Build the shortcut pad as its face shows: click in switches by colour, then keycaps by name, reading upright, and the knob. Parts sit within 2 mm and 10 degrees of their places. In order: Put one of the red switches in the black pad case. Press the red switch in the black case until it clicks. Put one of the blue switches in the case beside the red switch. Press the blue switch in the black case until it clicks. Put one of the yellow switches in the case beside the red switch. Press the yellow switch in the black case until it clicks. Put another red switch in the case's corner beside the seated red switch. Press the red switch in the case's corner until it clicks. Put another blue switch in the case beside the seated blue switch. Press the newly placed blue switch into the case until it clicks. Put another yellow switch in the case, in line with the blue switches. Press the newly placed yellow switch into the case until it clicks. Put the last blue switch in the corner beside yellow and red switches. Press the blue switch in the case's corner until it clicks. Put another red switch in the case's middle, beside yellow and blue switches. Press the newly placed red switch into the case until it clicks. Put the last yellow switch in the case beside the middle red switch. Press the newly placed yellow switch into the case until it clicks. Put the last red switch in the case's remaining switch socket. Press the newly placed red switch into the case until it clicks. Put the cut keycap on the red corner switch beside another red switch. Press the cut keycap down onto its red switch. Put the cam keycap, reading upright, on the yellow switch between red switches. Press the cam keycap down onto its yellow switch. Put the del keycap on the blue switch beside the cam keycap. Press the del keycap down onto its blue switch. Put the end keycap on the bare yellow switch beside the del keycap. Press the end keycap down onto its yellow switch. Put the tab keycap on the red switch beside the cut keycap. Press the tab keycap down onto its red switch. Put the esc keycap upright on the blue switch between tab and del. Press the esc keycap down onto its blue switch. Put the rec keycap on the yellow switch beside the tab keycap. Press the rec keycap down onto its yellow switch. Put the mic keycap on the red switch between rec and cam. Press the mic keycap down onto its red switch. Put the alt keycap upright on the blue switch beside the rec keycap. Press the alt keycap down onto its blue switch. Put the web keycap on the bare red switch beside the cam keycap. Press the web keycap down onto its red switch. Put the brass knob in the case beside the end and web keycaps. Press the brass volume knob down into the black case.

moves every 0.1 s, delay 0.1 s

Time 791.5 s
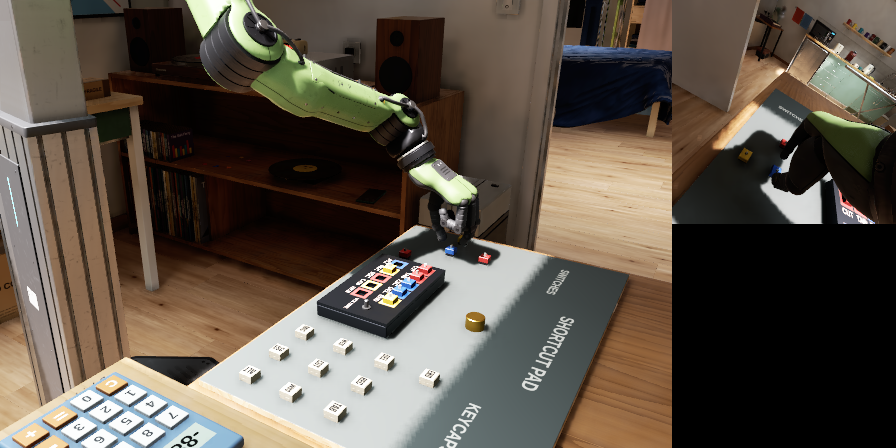C522 R551601487506600504582497443012t515528624i515565625m507544575r490540566e469522465

Rt500504500i500495500
Rt500504500i501495500
Rt500499500i500499500
Rt500504499i501495498m500500499r500500499
R500499500t501507498i501493498m500500497r500500497
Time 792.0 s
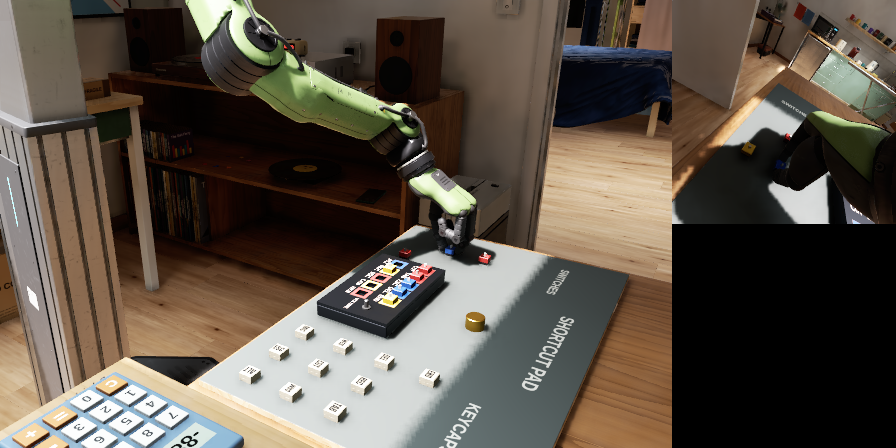C522 R551604487505600505582499443005t515532625i516560626m507544575r490540566e469523467

R500491500500499499500i501494498
R498482499499499497500t501508498i501494498m500500497r500500497
R492473493498500496500i501493498m500500497r500500497
R483470487498500496500m500500497r500500497
R474479479
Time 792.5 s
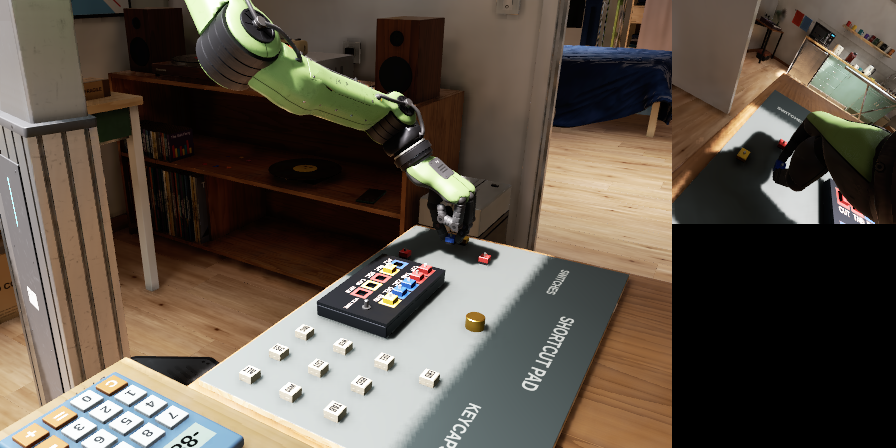C522 R550597486508600504583495444004t515533624i516559625m507544570r490540562e468519460

R467492473m500500497r500501498
R465499470500500501500
R466502471500500502500m500500497r500501498
R470505475500500503500
R476509480501501503500
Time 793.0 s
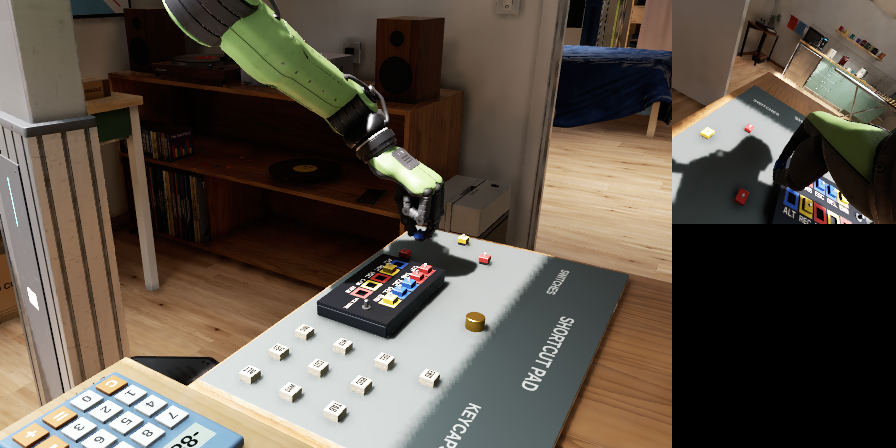C522 R533591471510600503583494444004t515533624i516559625m507544566r490541558e464503442

R485514487502501503500
R492515494
R497510498501500501500
hold
hold
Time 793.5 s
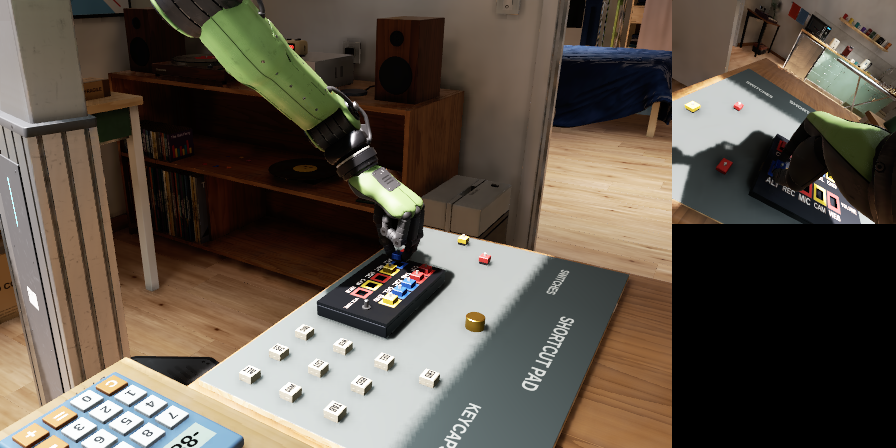C522 R526597465505600505582499443004t515533624i516559625m507544565r490541558e460501439

hold
R499501500500501500500
R500502500
R500503499499501500500
R500505500
R500504500500500500500
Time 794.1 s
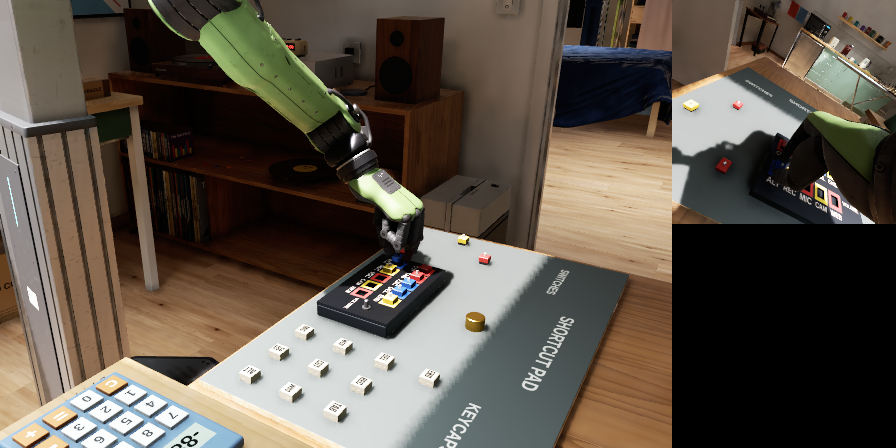C522 R526598465505600505582499442004t515533624i516559625m507544565r490541558e460502440

R500501500500500500500
hold
hold
Rt501506499i501495499m500500499r500501500
Rt500502500i500498500
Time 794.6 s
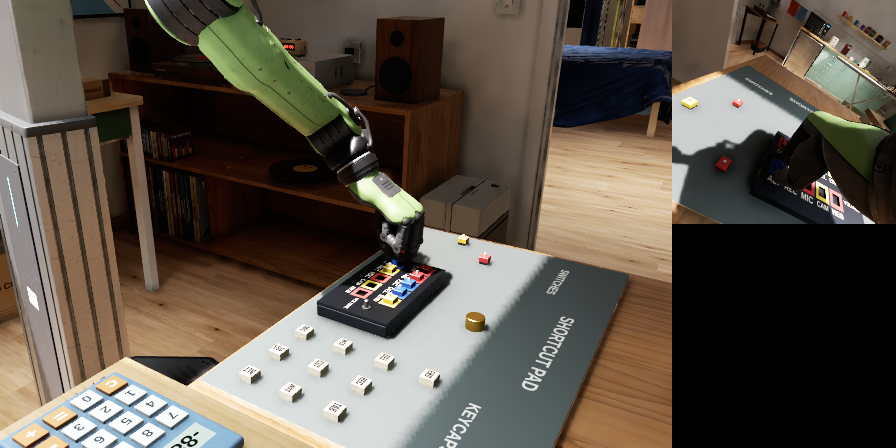C522 R526599465505600505582499442004t515533624i516559625m507544565r490541558e459504440

Rt500499500i500501500m500500501r500499500
Rt500498500i500502500m500500501r500499500
Rt500497499i500503499
Rt500496500i499504500
Rt500497500i499505500m500500502r500499504
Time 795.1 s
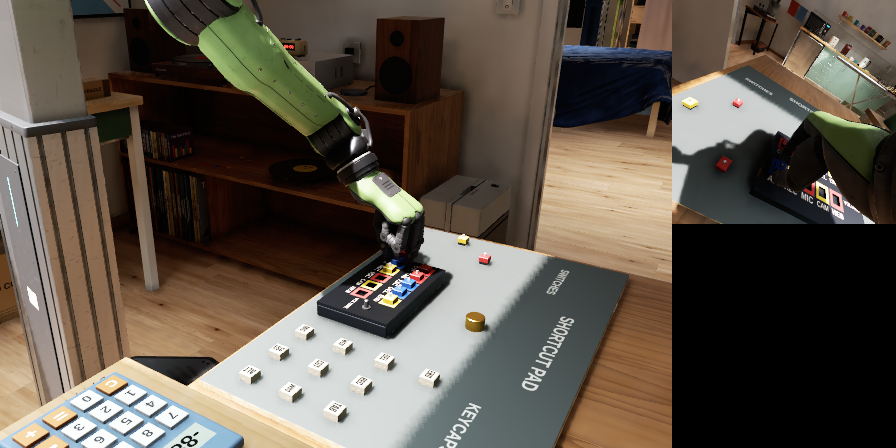C522 R526599465505600505582499442008t515530624i516561626m507544566r490541558e460504440

Rm499501504r500499506
Rm499501504r500499506
Rm500501503r500500504
R500499500m500500502r500500503
R499495500m500500502
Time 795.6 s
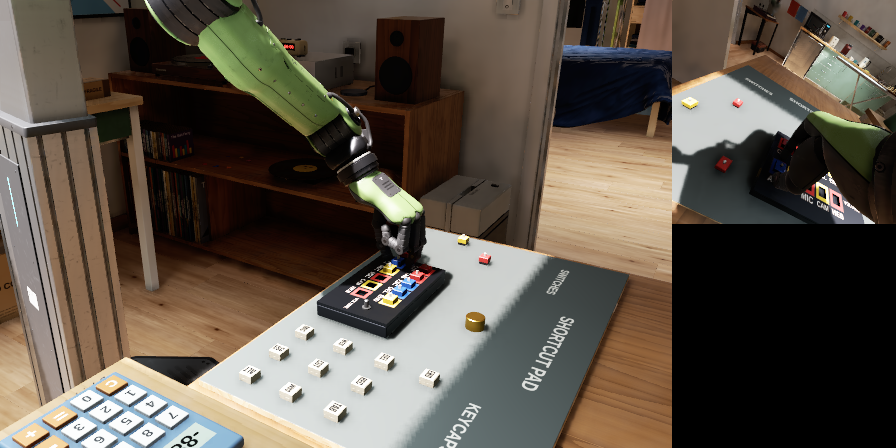C522 R526599465505600505582499442013t515528624i515567626m506545570r490540564e460504440

R498491500500500499500m500500502
R495489503m500500502
R492491507
R491495508500500501500m500499501
R492501507m500499501
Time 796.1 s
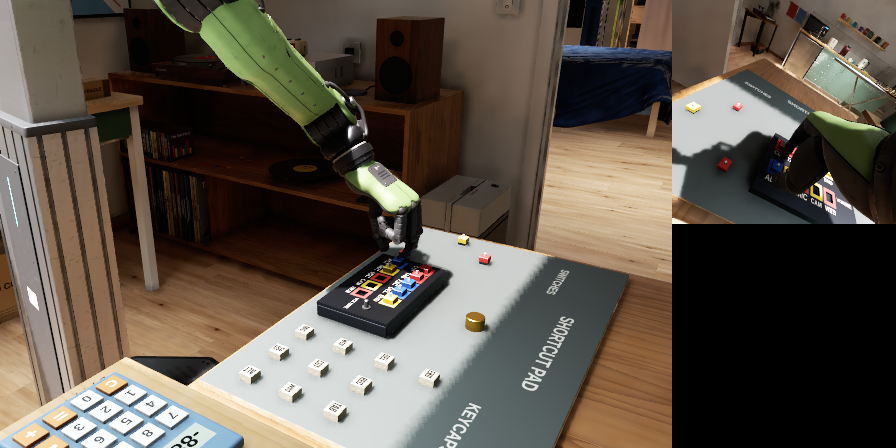C522 R524595466505600505582498442013t515528624i515567626m506545573r490540566e461499438

R495506502500500501500
R498509499500500501500m500500501
R499511497501500501500m500500501
R498513497
R498513497
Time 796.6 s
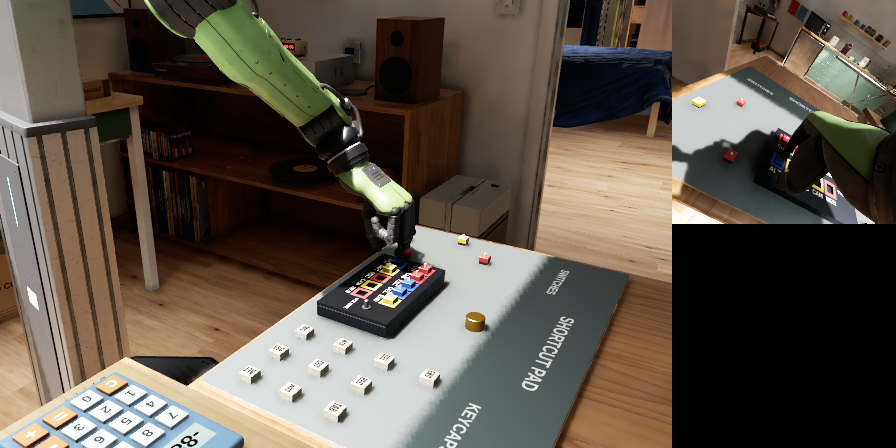C522 R522596467504600505582500442012t515528624i515565625m506544574r490540566e459501439

R497512497500500502500
hold
Ri499503502
R496510498i499504502
R496504499501501501500i499505502
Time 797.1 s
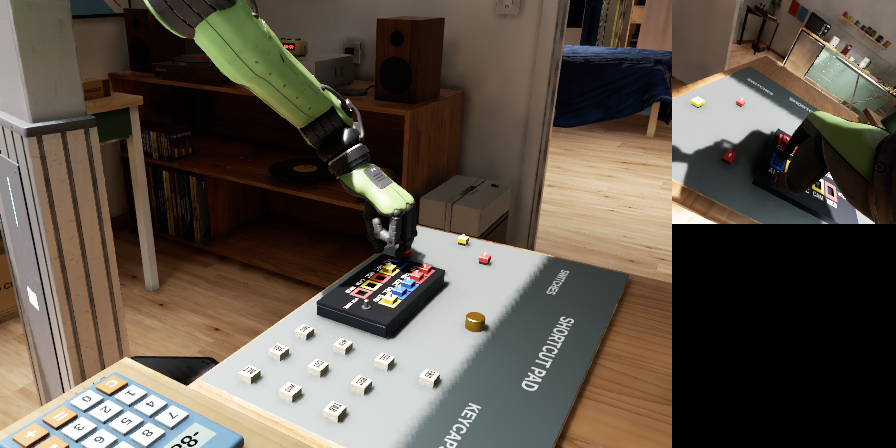C522 R523597467504600505582499442011t515528624i516563624m506544574r490540566e459502439

R497497499500500500500i499506502
R504488501497500499500
R514482506495499497500i499500500
R528487511494499497500i500498499
R541495514494500497500
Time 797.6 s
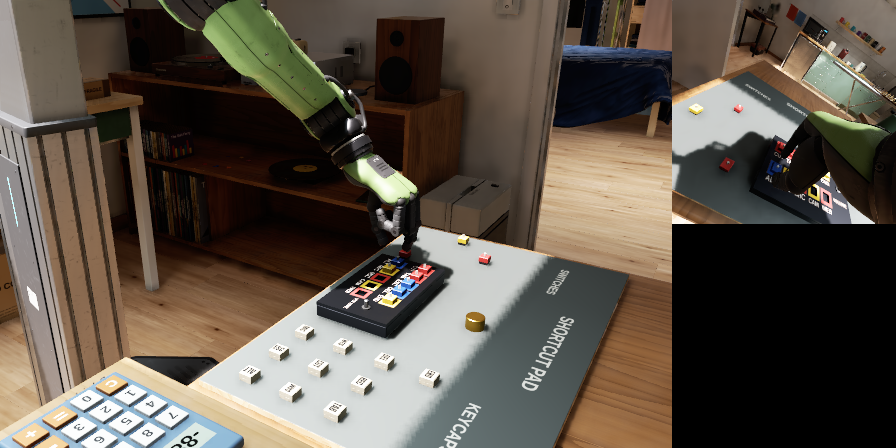C522 R525592467506600501582496443014t515528624i515569627m506544574r490540566e462499438

R548500515495500498500
R550501514496500499500
R550500514496500500500
R548501514497500502500
R541507511498500503500
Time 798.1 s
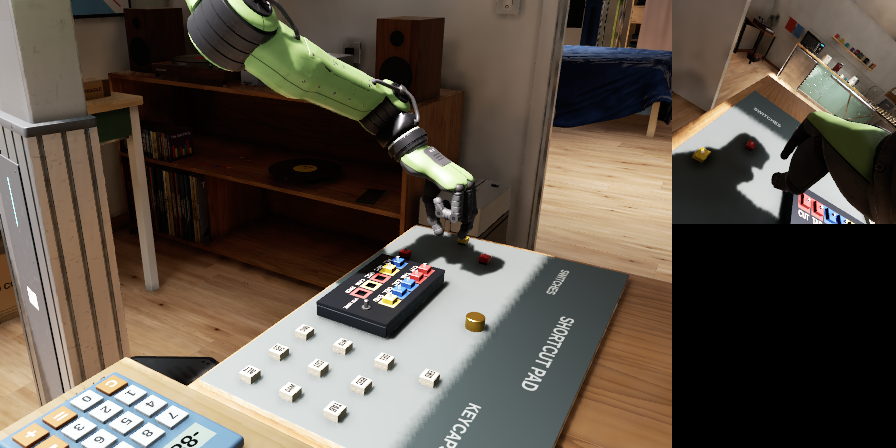C522 R550592475508599492582489444013t515527624i515566626m506544574r490540566e470514455

R532514507500500504500
R518517503501500504500
R507516500501500503500
R501509499
hold
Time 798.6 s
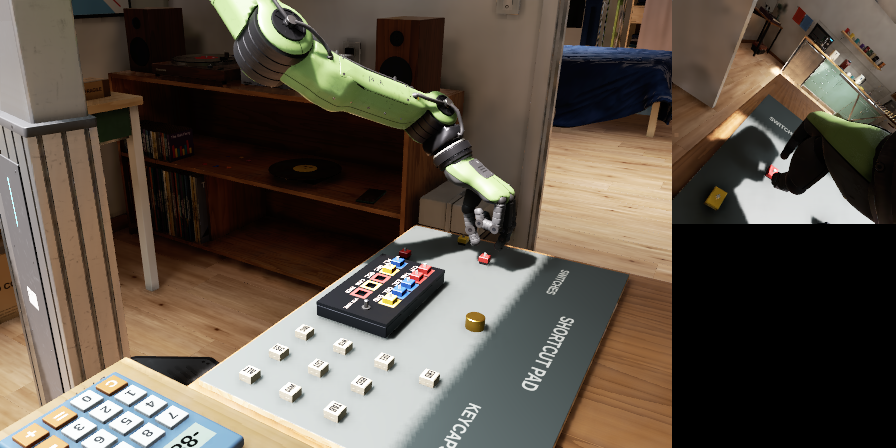C522 R564599479501600491582495444013t515527624i515566626m506544574r490540566e479521473

R499500499500500500500
hold
R500501500t500504500i500495500
R500508500501500501500t500505500i501494500
R500515500502501501500t500505500i501494500
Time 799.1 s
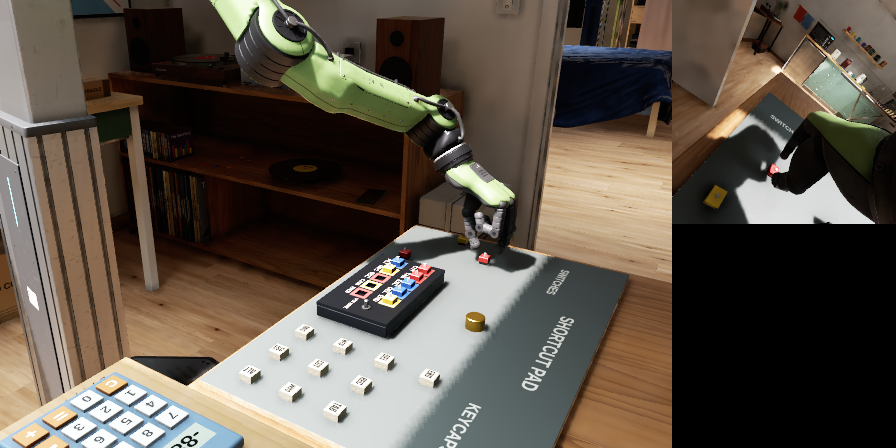C522 R564600479500600492582495444012t515528624i515565626m506544574r490540566e480521474

R499511500t500505500i501494500
R499504500500500500500t500504500i501494500
Rt500503499i500495498m500500499
Rt501506498i501492497m500500497r500500497
hold
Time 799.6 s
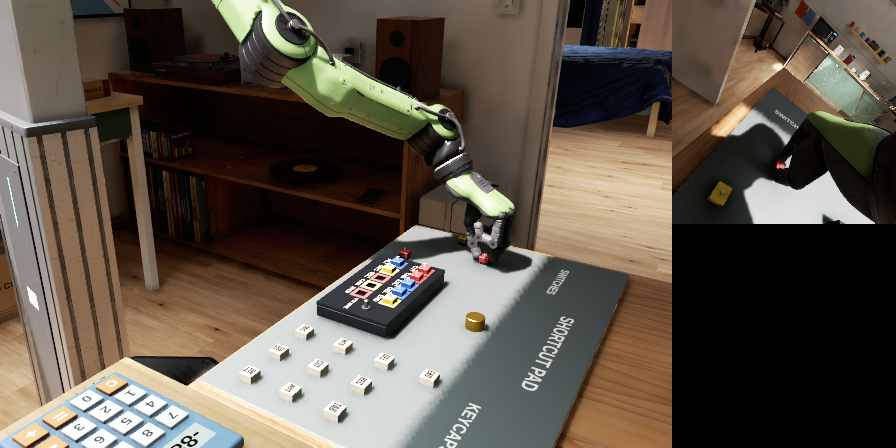C522 R564604479499600494582497443004t515533625i516560626m506544574r490540566e480522477

R500498500t501509498i502491498m500500497r500500497
R500488500499500498500i501491498m500500497r500500497
R498478499498500497500m500500497r500500497
R488472494497500496500
R476472488496499495500m500500497r500501498
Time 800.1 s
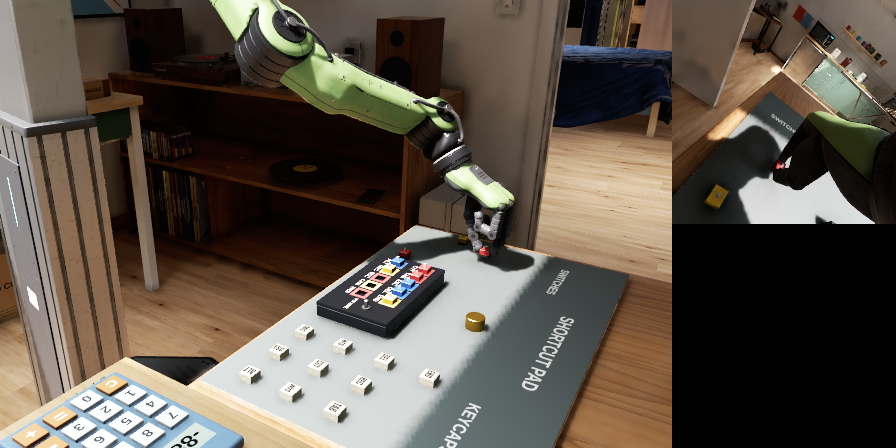C522 R564599479501600492582494443004t515533625i516559626m507544569r490540561e479521472

R464482482497499497500
R456494477
R453500475500500500500m500500497r500501498
R452501475
R452502475501500502500
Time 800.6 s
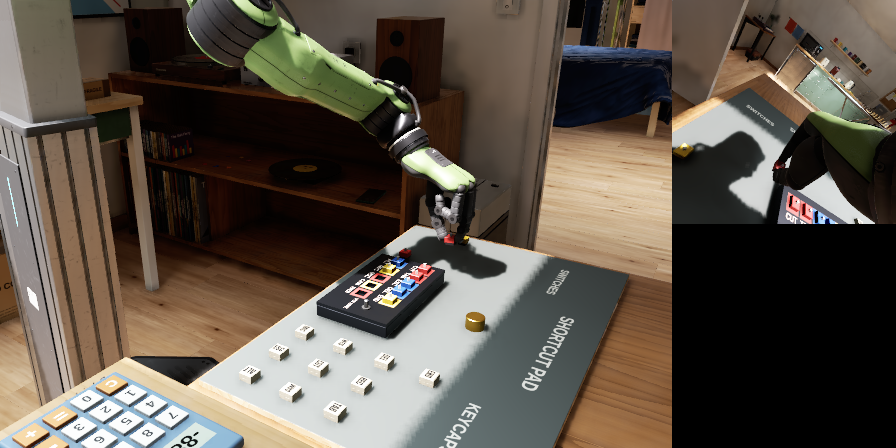C522 R544591468507599488582487444004t515533625i516559626m507544566r490541559e468510449

R454503475501500503500
R458505477501501504500
R465508481502501504500
R477514488503501504500
R488517494503500503500
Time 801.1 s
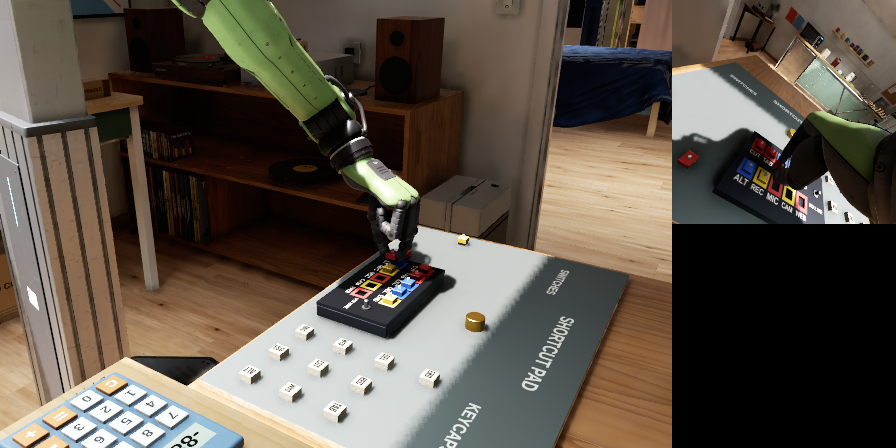C522 R521593455502599490582493443004t515533625i516559626m507544564r490542557e462495436

R495512498
hold
hold
hold
R500500499
R500501498
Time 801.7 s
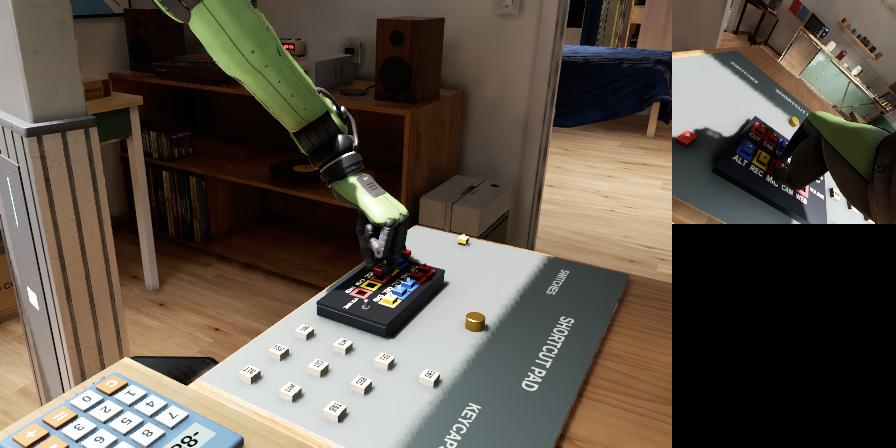C522 R518597454499600493582497443004t515533625i516559626m507544564r490542557e459497436

R501503498500500500500
R500505500
hold
R500501500500500500500
hold
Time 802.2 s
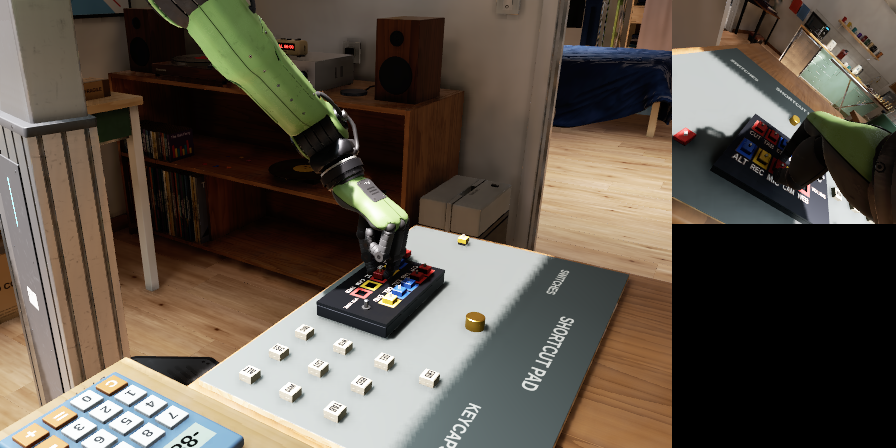C522 R518599453499600493582497443004t515533625i516559626m507544564r490542557e459498437

hold
Rt500506498i501493498
Rt500502499i500498499
Rt500499500i500501500
Rt500498500i500502500
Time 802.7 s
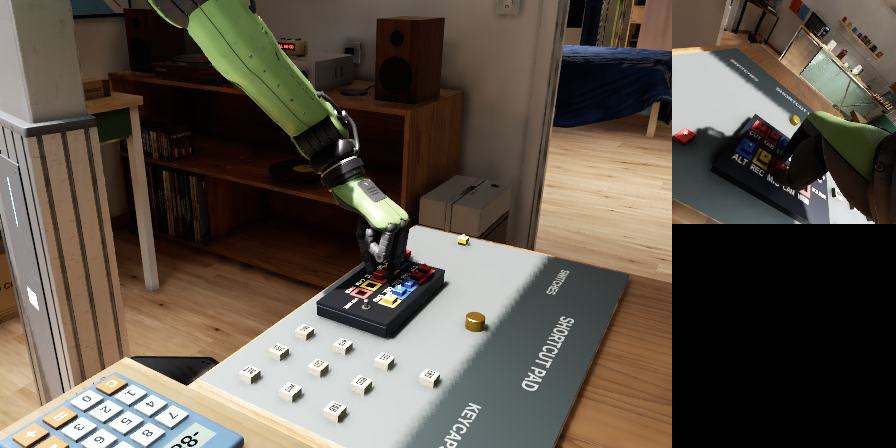C522 R518599453499600493582497443005t515532625i516559626m507544564r490542557e459499437

Rt500497500i499503500
Rt500496500i499504500
Rt500495500i499507500m500499504r500499504
Rt500498500i500504499m500500504r500499505
Rm500500503r500499506
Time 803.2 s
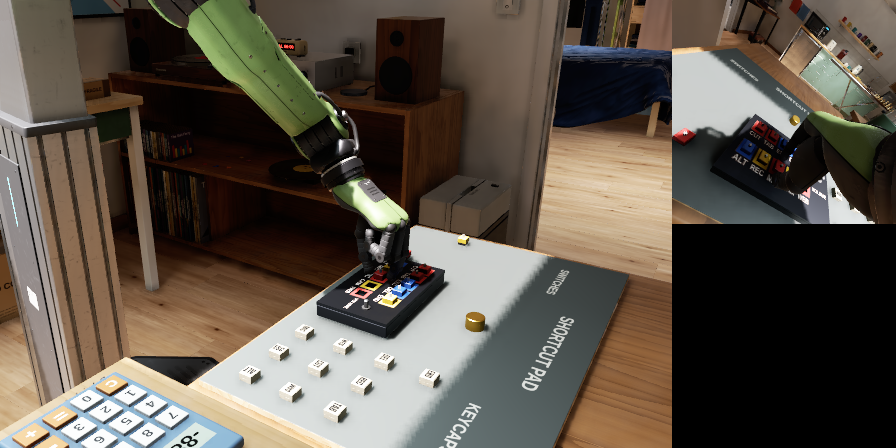C522 R518599453499600493582497443013t515527625i515566626m507544566r490541560e459498437

Rm500500502r500499505
Rt500501500m500500502
R499496500
R498491500500499499500m499500502
R495489503m499500502
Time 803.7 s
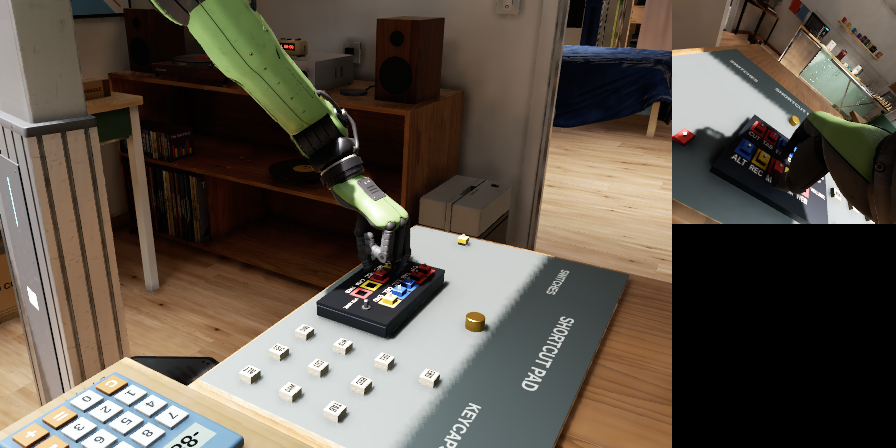C522 R518598453499600493582497443013t515527625i515567625m507544570r490540566e459498436

R492491506500500500500m500500502
R491496508m500500502
R491501507500500501500m500500502
R494506503500500501500m500500502
R497509500501501501500m500500502
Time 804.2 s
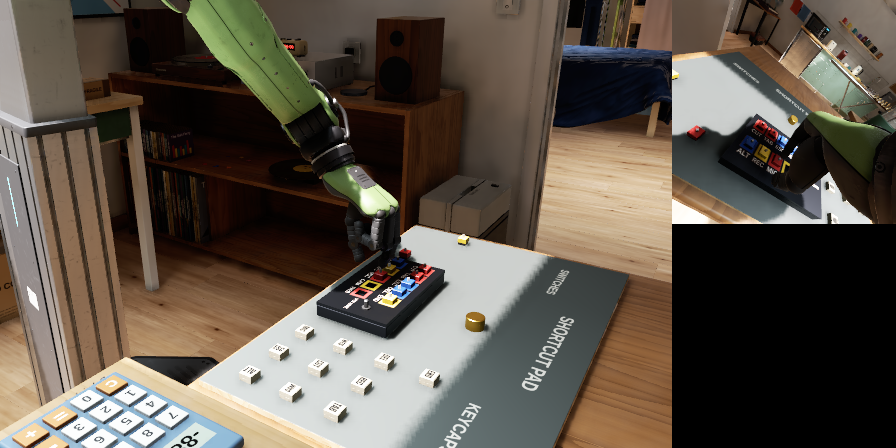C522 R514595456498600493583498444013t515528625i515567625m506543573r490540566e459494435

R499511498
R498513496500500502500
Ri500500501
R497512497
hold
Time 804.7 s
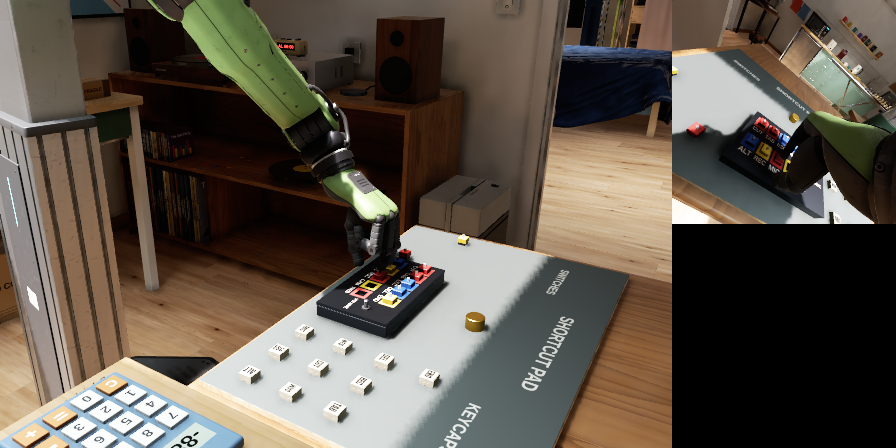C522 R515597456498600493582498443012t515528625i515565624m506543574r490540566e458497436

Ri500501502
R496510498i500502502
R496504498501500501500
R497497499501500500500
R502488503499500499500i499503501
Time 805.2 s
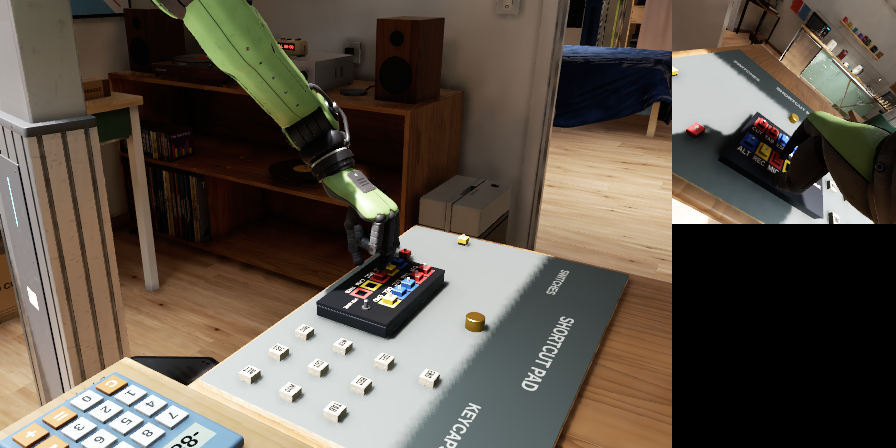C522 R514596456498600493582498443012t515527625i516565626m506543574r490540566e458496435

R508482510498499497500i499501500
R518487522499499496500i500499500
R529495530500500496500i500499499
R535500533501500497500
R536500533501500498500
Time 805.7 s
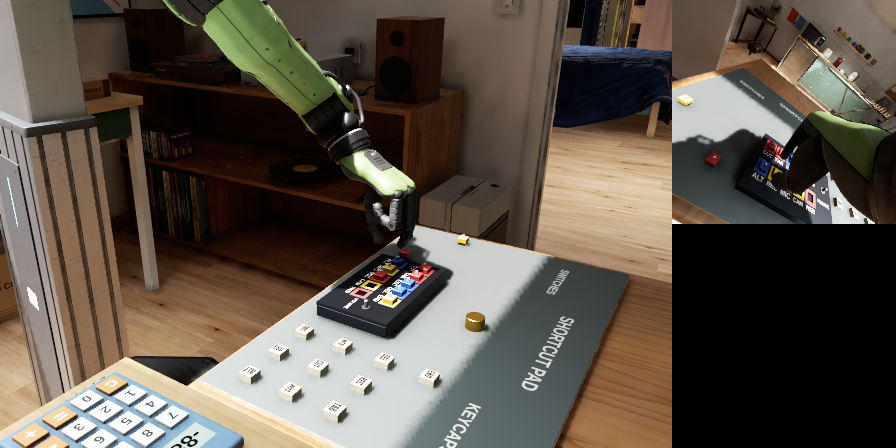C522 R524591465503600492582493444012t515528625i515566626m506543574r490540566e462498438

R535500533502500498500
R535500534
R536500533502500499500
R536500533503500500500
R535501532503500501500
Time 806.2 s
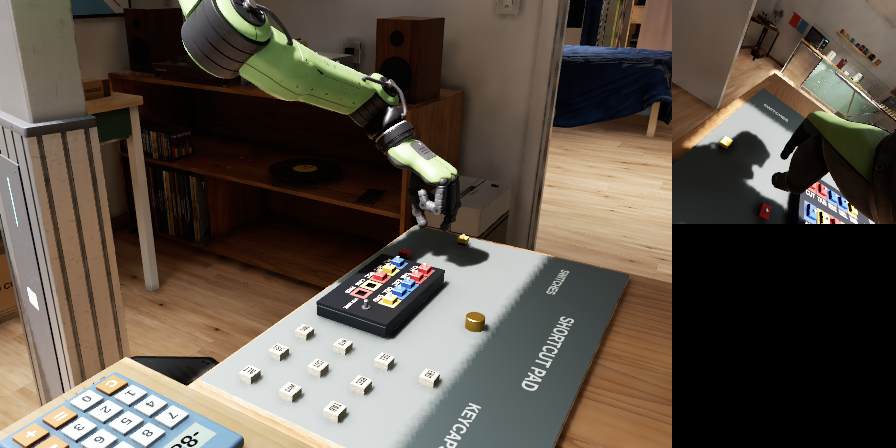C522 R544591484505600495582493443012t515528625i515566625m506543574r490540566e466515454

R534502531503500501500
R528508526504500502500
R521514519504500502500
R512517509503501502500
R505516502502501502500
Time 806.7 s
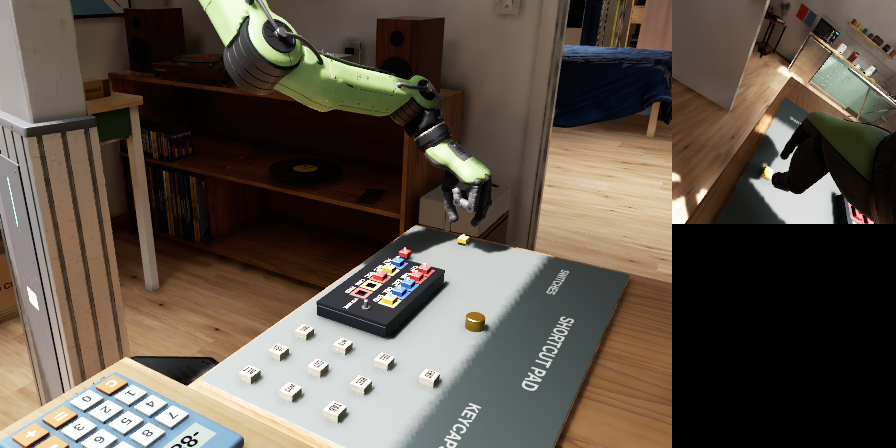C522 R559596498501600502582500443012t515528625i515566625m506543574r490540566e475524474

R500510500
hold
hold
hold
R500508499501499501500t500505500i500497500
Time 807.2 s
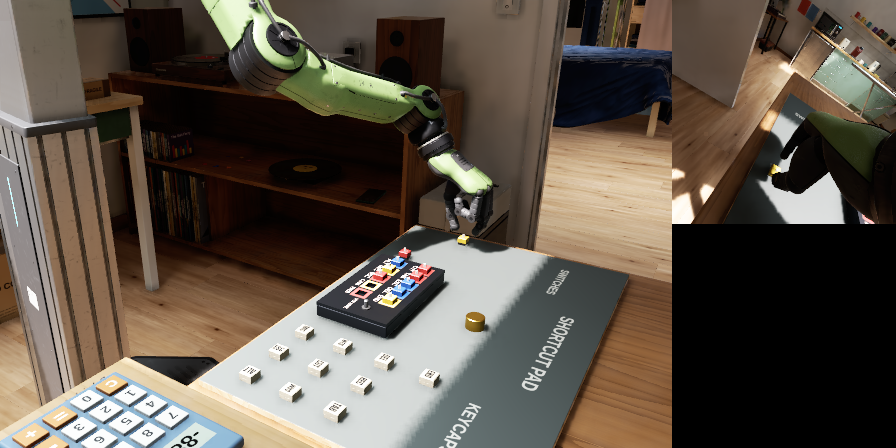C522 R559600498500600503582502443012t515528625i515566625m506543574r490540566e476525478

R500516499t500506500i500496500
R499512500t500506500i500496500
R499504501t500506500i500495500
R500500501500500500500t500505500i500495500
Rt501503499i501497499
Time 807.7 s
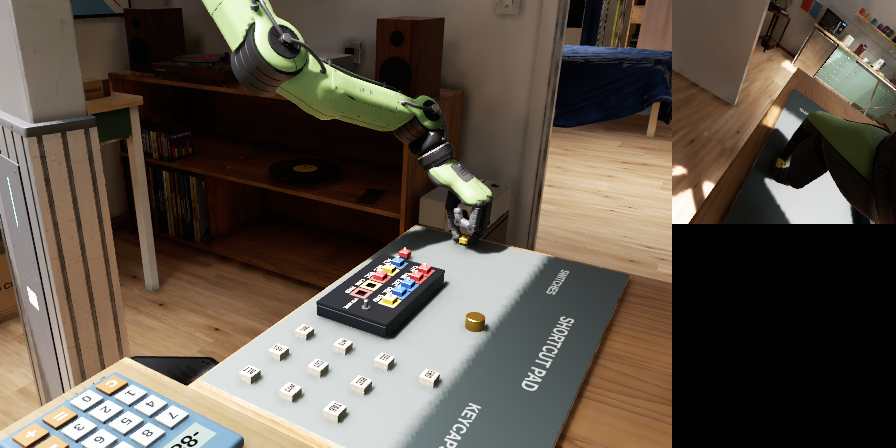C522 R559604498498600504582504443004t515534625i515562626m506543574r490540566e477526481

Rt501507497i501493497m500500497r500501498
R500499500r500500497
R499490500500500498500t501509497i501492498m500500497
R498480498499500496500m500500497r500500497
R492472491498500495500m500500497r500500497
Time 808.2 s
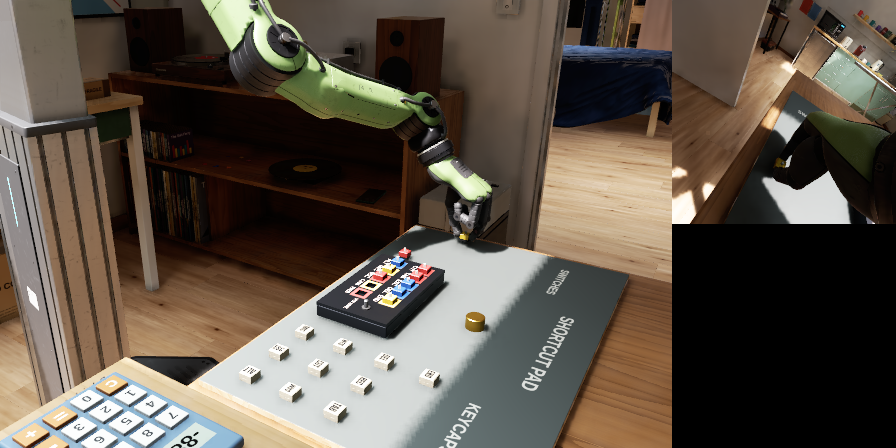C522 R559601498500600504582502443003t515535624i515561625m506544571r490540563e476526479

R484470483497499494500m500500497r500500497
R475481474497499495500
R469493467498500497500t500508498m500500497r500501498
R467500464499500498500
R468501464499499499500
